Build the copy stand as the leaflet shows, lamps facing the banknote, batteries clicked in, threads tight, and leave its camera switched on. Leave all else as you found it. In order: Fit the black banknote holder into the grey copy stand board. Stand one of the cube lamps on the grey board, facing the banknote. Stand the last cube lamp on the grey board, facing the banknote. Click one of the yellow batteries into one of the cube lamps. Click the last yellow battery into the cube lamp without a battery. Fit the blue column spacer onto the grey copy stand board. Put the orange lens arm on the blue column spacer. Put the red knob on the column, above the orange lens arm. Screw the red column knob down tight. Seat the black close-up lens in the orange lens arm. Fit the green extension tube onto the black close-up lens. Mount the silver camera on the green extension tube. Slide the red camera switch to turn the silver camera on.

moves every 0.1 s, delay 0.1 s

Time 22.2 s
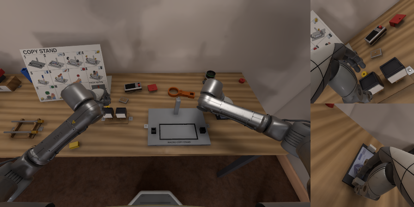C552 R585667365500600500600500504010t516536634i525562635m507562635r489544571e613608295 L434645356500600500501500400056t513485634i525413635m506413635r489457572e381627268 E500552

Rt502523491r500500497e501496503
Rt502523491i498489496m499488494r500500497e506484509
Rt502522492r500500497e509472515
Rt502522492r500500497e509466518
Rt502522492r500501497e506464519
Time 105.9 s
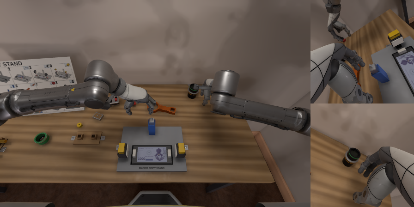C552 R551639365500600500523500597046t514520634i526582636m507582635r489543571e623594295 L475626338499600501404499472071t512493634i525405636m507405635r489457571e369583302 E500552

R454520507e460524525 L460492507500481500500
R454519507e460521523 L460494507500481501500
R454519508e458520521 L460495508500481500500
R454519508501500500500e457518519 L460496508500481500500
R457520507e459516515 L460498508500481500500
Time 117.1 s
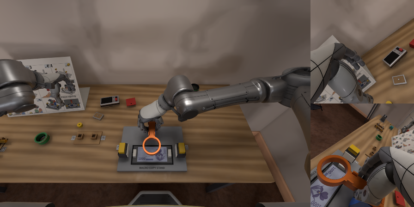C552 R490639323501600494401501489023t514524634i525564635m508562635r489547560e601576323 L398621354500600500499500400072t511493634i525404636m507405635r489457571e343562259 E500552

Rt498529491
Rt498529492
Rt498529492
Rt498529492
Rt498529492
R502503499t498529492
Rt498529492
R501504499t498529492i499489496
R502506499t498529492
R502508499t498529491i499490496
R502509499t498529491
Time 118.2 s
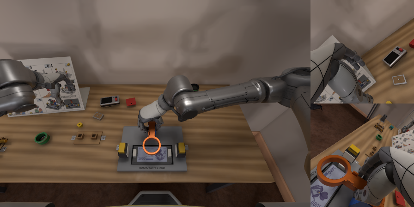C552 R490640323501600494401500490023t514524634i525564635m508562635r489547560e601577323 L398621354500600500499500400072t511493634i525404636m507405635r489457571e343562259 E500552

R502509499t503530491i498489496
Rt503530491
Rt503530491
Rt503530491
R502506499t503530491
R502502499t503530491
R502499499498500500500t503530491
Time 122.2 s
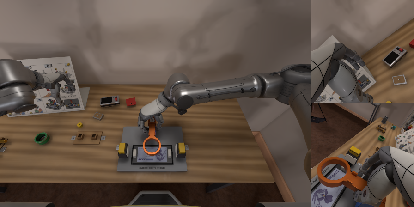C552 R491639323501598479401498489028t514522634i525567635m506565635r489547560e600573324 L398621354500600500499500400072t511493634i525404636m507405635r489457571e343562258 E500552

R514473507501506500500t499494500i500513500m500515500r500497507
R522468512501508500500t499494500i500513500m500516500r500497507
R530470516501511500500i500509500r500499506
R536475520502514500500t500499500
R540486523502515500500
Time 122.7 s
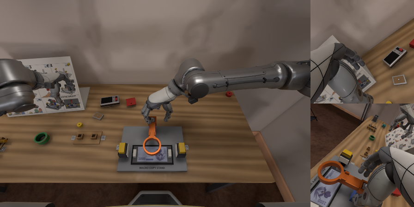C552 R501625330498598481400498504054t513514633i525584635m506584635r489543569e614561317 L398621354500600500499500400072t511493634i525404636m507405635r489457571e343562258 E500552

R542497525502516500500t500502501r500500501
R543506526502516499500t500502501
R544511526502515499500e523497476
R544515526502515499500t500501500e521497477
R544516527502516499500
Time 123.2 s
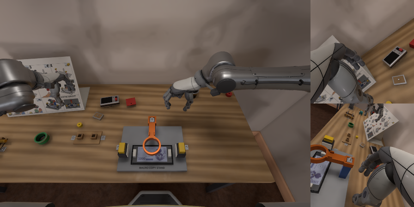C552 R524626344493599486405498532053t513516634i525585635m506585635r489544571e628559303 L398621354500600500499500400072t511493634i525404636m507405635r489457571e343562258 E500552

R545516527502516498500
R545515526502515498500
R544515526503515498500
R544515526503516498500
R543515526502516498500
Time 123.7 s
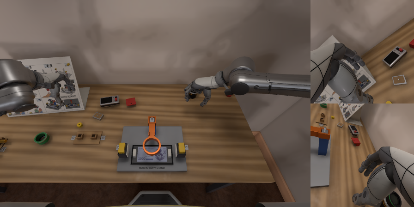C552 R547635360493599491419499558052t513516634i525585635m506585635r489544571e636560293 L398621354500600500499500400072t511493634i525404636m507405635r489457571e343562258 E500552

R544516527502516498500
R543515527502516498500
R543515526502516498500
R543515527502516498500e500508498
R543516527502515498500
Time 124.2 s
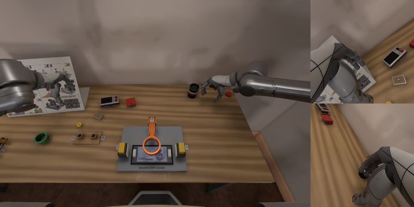C552 R571643375494600496440500580052t513516634i525585635m506585635r489544571e638563289 L398621354500600500499500400072t511493634i525404636m507405635r489457571e342562258 E500552

R543516527502515498500
R542516527502516497500
R543515527501516497500
R542515527501516498500
R541515527501515498500
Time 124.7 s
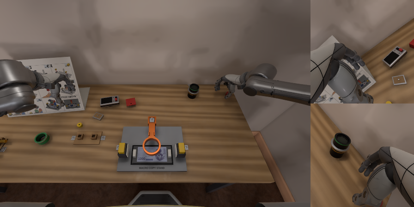C552 R595652390496600498465500594052t513516634i525585635m506585635r489544571e635570291 L398621354500600500499500400072t511493634i525404636m507405635r489457571e342562258 E500552

R539516526501515497500
R533516522501513497500
R525515516501510498500
R516512511501506498500
R507509505501503499500
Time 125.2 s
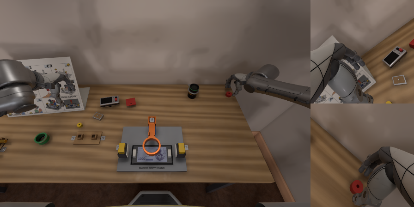C552 R613661402499600499487501599052t513516634i525585635m506585635r489544571e630578296 L398621354500600500499500400072t511493634i525404636m507405635r489457571e342562258 E500552

R501505502
R500502500
hold
R499499499
hold
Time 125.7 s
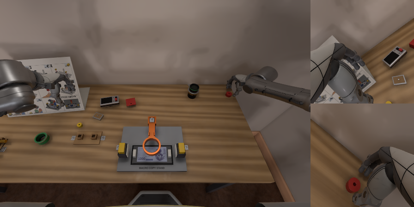C552 R614663403500600500489500599052t513516634i525585635m506585635r489544571e629579296 L398621354500600500499500400072t511493634i525404636m507405635r489457571e342562258 E500552

R499500499
R498502498e498500503
R497505498500501499500t501504500i500497500m501497500e497502502
R497510498t501505500i500496500m501495500
R497513497t501505500i500496500m500495500
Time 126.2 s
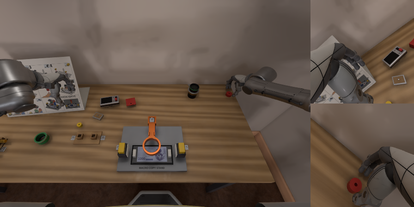C552 R613665403501600500490500599049t513518634i525583635m507583635r489544571e628580297 L398621354500600500499500400072t511493634i525404636m507405635r489457571e342562258 E500552

R499511498t501504500i500496500m500495500
R499506499t501504500i500496500m500495500
Rt501504500i500496500m500495500
R500500499t501504500i500496500m500495500
Rt501504500i500496500m500495500
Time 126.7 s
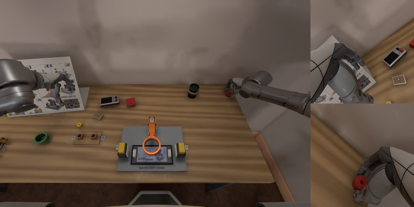C552 R613669402501600500490500599035t514525634i525577635m507575635r489544571e627582297 L398621354500600500499500400072t511493634i525404636m507405635r489457571e342562258 E500552

Rt501504500i500497500m500495500
Rt500499500i500497501m500501500
Ri500497501m500501500
Ri500495500
Ri500493500
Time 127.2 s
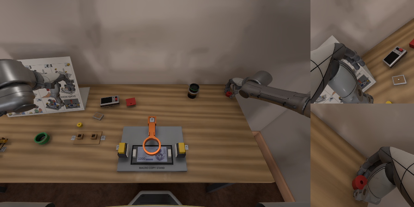C552 R613669402501600500490500599033t514524634i525572636m507574636r489544571e627582297 L398621354500600500499500400072t511493634i525404636m507405635r489457571e342562258 E500552

Rt501511498i500495498m500495498r500500499
Rt502522495i499492497m499490497r500500497
Rt503530491i498489496m499488495
Rt502527492i498487496r500500497
R499499498t502522494m500490497r500500497
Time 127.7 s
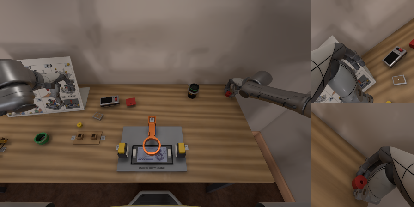C552 R613669402501600500490500599027t515528634i526571636m506571635r489544568e627582297 L398621354500600500499500400072t511493634i525404636m507405635r489457571e342562258 E500552

Rt501518496i498489497m500492498r500500497
Rt501518495r500500497
Rt501518495r500501497
R500499499t501519495r500501497
R500498499t501519495r500501497
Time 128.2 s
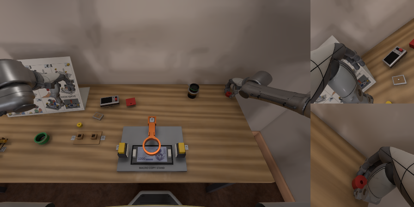C552 R613669402501600500490500599028t515527634i526571636m506571635r489544563e627583297 L398621354500600500499500400072t511493634i525404636m507405635r489457571e342562258 E500552

R499495499t501518495r500501498
R497491498500498500500t501518495
R494485495500495500500t501518495r500502499
R489480493500492500500t501518495
R484476490500489500500t501520495m500492497
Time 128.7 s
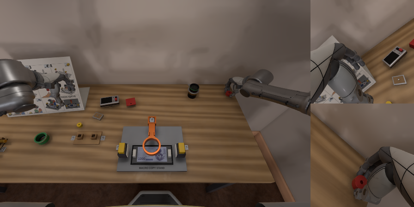C552 R611665401501600500485500599028t515527634i526571636m506571635r489546560e630578296 L398621354500600500499500400072t511493634i525404636m507405635r489457571e342562258 E500552

R479475487500485500500t501520495
R476476485500483500500t501522494i498488496m500490496
R474477484500482501500t501525493i498486496m500489496
R472481483499481501500t502526492m500489495
R470483483499481501500t502526492
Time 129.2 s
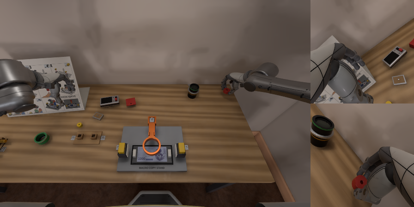C552 R599653395501600501457499590028t515527634i526571635m507571635r489547560e634567294 L398621354500600500499500400072t511493634i525404636m507405635r489457571e342562258 E500552

R469487481499481500500t501526492e500486503
R468490481500481500500t501526492m499489496e498489506
R468491481500481501500t501526492e498494504
R467491481499481501500t501526492
R467491480499481500500t501526492
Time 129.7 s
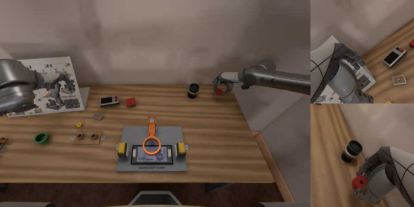C552 R582647385500600501429499570027t515527634i526571636m506571635r489547560e634562294 L398621354500600500499500400072t511493634i525404636m507405635r489457571e343562258 E500552

R467492480499481500500t501526492
R467491481499481501500t501526492
R467491481499481501500t501526492
R468492481500481500500t501526492
R467492481500481500500t501526492e491501512
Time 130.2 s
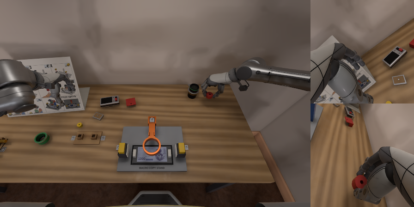C552 R565643375500600501409500541027t515527634i526571636m506571635r489547560e632562298 L398621354500600500499500400072t511493634i525404636m507405635r489457571e343562258 E500552

R467491481499481500500t501526492e490500513
R468491481499481500500t501526492e489501514
R467492481499481501500t501526492e487503516
R469492482500482501500t501526492
R468491481500481500500t501526492
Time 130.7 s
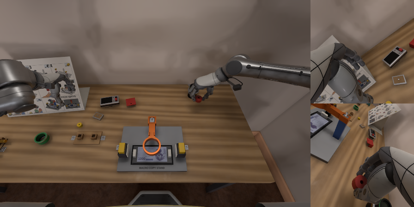C552 R547639365500600501400500506027t515527634i526571636m506571635r489547560e627562304 L398620354500600500499500400072t511493634i525404636m507405635r489457571e343561258 E500552

R469491481500481500500t500518495i498489497m500492497
R468492481499482500500t500520494i498488496
R468492481499482500500t499518495i498489497m500493497
R469491482500482500500t499518495
R469491481500481501500t499519495i499490497e476502520
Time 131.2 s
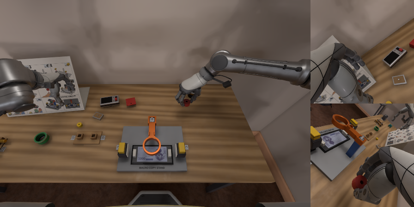C552 R530634356500600501404500472028t515527634i525571636m507571635r489547560e618564313 L398620354500600500499500400072t511493634i525404636m507405635r489457571e343561258 E500552

R468492480499481501500t499518495m500493498e475501520
R468492481500482500500t499518495e472501521
R469492481500482500500t499518495e473502519
R469491481500481500500t499518495
R469491481499481500500t499518495
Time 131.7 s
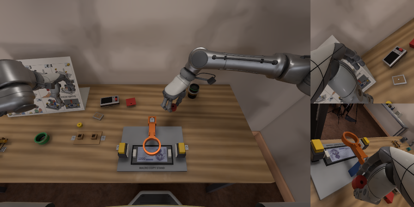C552 R513631346500600501420500441028t515527634i526571636m507571635r489547560e604564323 L398621354500600500499500400072t511493634i525404636m507405635r489457571e343562258 E500552

R469491481499482500500t499518495
R470493482500483500500t499521495i498488497m500491497
R472495483500484501500t499519495i498489497m500492497
R478498486500487501500t499519495e472502511
R484500489500490500500t499518495e476500509
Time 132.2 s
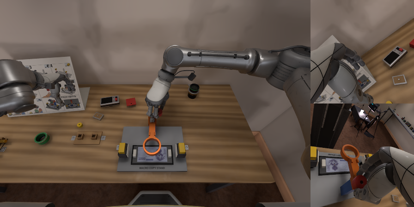C552 R496628336499600500443500418028t515527634i526571636m507571635r489547560e588565331 L398621354500600500499500400072t511493634i525404636m507405635r489457571e343562258 E500552

R491502493500494500500t499518495
R497503496500497500500t499518495
R500502498t499518495
Rt499518495
Rt499518495
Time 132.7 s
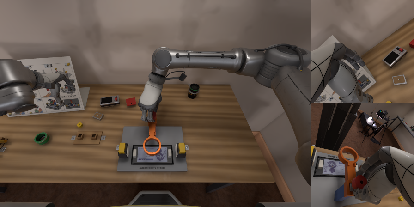C552 R492629334500600500450500413028t515527634i526571636m507571635r489547560e584566332 L398621354500600500499500400072t511493634i525404636m507405635r489457571e343562258 E500552

R501499499t499518495
Rt499518495
Rt499518495
R502499499t499518495
Rt499518495
R502499499t499518495
Rt499518495
Rt499518495
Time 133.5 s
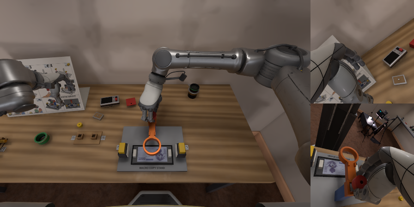C552 R493629334500600500450500414028t515527634i526571636m507571635r489547560e584566332 L398621354500600500499500400072t511493634i525404636m507405635r489457571e343562258 E500552

Rt499518495
R501500499t499518495
R500502499501500499500t499518495
R499503498t499518495
R500504498501499499500t499518495
R501504499t499518495
R501504499t499518495
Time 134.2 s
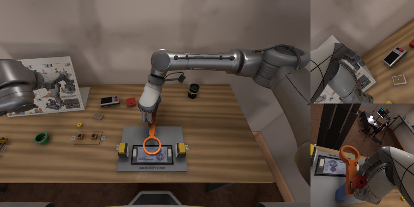C552 R493631334501600501451502413028t515527634i526571636m507571635r489547560e583566332 L398621354500600500499500400072t511493634i525404636m507405635r489457571e343562258 E500552

R501504499t499518495
R501505499t499518495
R501505499t499518495
R501504499t498518495
R501504499t498518495
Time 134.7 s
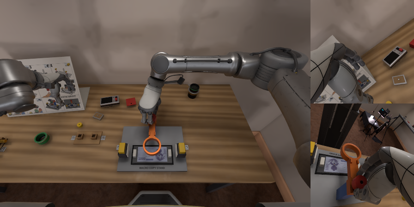C552 R492634334501600501451502413028t515527634i526570636m507571635r489547560e583568332 L398621354500600500499500400072t511493634i525404636m507405635r489457571e343562258 E500552

R501503499t499520495
R501504499t499523494i498488497m500492498
Rt499525493i498487496m500491497
R501499499t500527492m500490497
Rt500527492i498487496
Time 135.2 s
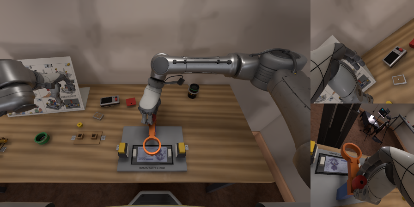C552 R492634334501600501450502413028t515527634i526570635m507571634r489547560e583569332 L398621354500600500499500400072t511493634i525404636m507405635r489457571e343562258 E500552

Rt500527492
Rt500526492
Rt500527492
Rt500527492
R501500499500504500500t500527492
R501500499500510501500t500527492
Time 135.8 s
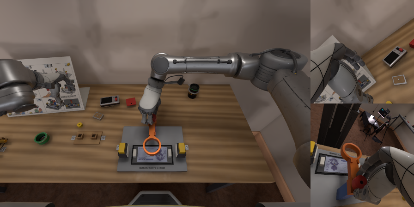C552 R492634334501600501448501414027t515527634i526570635m508571635r489547560e584569332 L398621354500600500499500400072t511493634i525404636m507405635r489457571e343562258 E500552

R501500499500522501500t500527492
R501500499500538501500t500527492
R502501500500549501500t500527492
R502501500500553501500t500526492m499490496
R502501499500553501500t500526492
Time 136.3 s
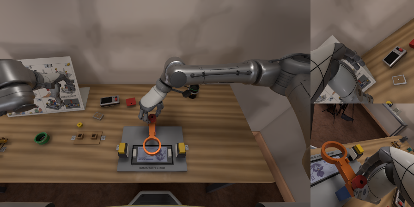C552 R492634335501600500405501467027t515527634i526571636m508571635r489547560e599570326 L398621354500600500499500400072t511493634i525404636m507405635r489457571e343562259 E500552

R501501498501553501500t500525492
R501501498501554501500t500525492i497485495
R501500498501554501500t500525492
R500500498501554501500t500525492
R500500499501554500500t499525492
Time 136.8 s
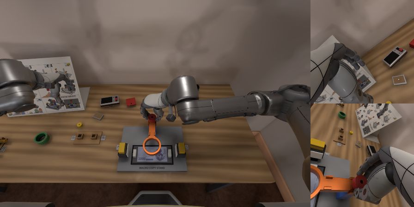C552 R492634335500600500421501561027t515528634i525571636m507571635r489547560e600594315 L398621354500600500499500400072t511493634i525404636m507405635r489457571e343562258 E500552

R501500499500547500500t499514497i499492498m500494498
R501500498501533500500t500501500i500499500m500499500
R501500498501519499500t500499500i500501500m500501500
hold
Ri500501500m500501500
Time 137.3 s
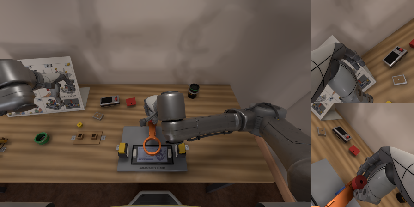C552 R492634335500600500462500592031t514525634i526573636m507573635r489547560e588606314 L398621354500600500499500400072t511493634i525404636m507405635r489457571e343562258 E500552

R501500499500500500500t500499500i500501500
R501500499500497500500t499496500i500504500m500504500
R501500499500491500500t499492500i500509500m500509500r500498505
R501499499500479500500i500509500m500509500r500497507
R501499499500463500500t499497500m499505500r500497507
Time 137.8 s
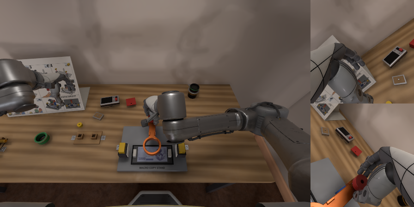C552 R492634335501600500448501585046t513519634i526581636m507582635r489545564e592604314 L398621354500600500499500400072t511493634i525404636m507405635r489457571e343562258 E500552

R502499499500451501500r500499506e536457505
R502499499499448501500
R502498499499448501500i500499500r500500503
R501497499499448501500
R501497500499448501500
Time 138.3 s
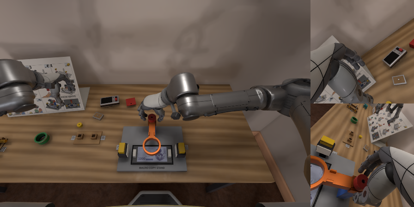C552 R492635334502600501400502508048t513519634i526583636m506583635r489543571e603577321 L398621354500600500499500400072t511493634i525404636m507405635r489457571e343562258 E500552

R501498501499449501500e478455523
R501498501499450501500
R500497499499449501500
R500496498499448500500
R500497498499447500500
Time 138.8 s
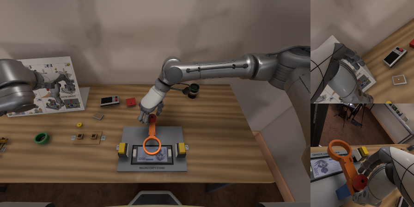C552 R493634334500600502435501424048t513519634i526582636m506583635r489543571e588565331 L398621354500600500499500400072t511493634i525404636m507405635r489457571e343562258 E500552

R500498498499447499500t501503500i500496500m500498500
R500499499499448499500t501505500i500494500m500495500e449500512
R500499499499453499500t501505500i500493499
R501499498500466499500t501505500i500493499m500495500
R501499499500480499500t501504500i500494500m500495500
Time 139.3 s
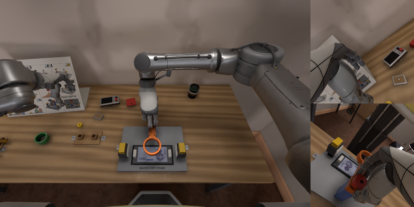C552 R493635334499600500515500401036t514524634i526574635m506578635r489543571e567566336 L399621354500600500499500400072t511493634i525404636m507405635r489457571e343562258 E500552

R502499499500491499500t501504500m500495500
Rt500499500i500496500m500495500
Ri499500500m500495500
Ri500501500m500495500
R500499499501502500500t501507499i499496499m500498499
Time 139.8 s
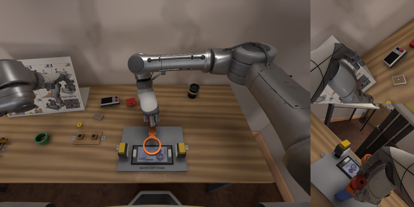C552 R493635334500600500522500403032t514524634i525572636m506572636r489543571e564566336 L399621354500600500499500400072t511493634i525404636m507405635r489457571e343562258 E500552

R500498499501509500500t501513498i499493499m500497498r500500497
R500498499501520500500t502518496i499491498m500494497e513497499
R500498499500536500500t501519495i499490497m500491496r500500497
R501498499500547501500t501518496r500500497
R501498499500551501500t501519495i498489497r500500497e545502489
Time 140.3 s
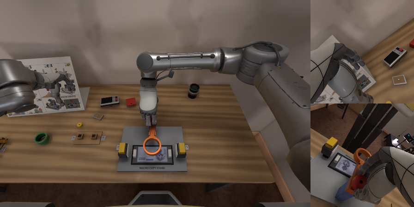C552 R492634334501600501473501404028t515527634i526570636m507572635r489544567e576566334 L399621354500600500499500400072t511493634i525404636m507405635r489457571e343562258 E500552

R501498499500552501500t501521494i498488496m499490496r500500497
R501499499500552501500t502524493i498487496m499489496r500501497
R501499499501552501500t502525493r500501497
R501499499501551501500t502525493m500489496r500501497
R501499498500550501500t502525493i497487496e531527479
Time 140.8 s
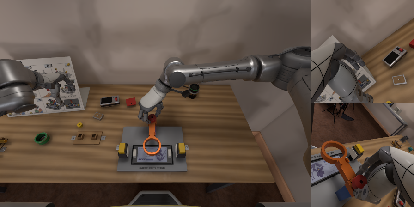C552 R492634335502600500406502467027t515527634i527570635m506571635r489545562e598565327 L398621354500600500499500400072t511493634i525404636m507405635r489457571e343562258 E500552

R501499498500551501500t502525492r500501498
R501499497501552501500t502525492
R500499497502552501500t502525492r500502499
R500499497501552500500t502524493
R500499498501553500500t502524493
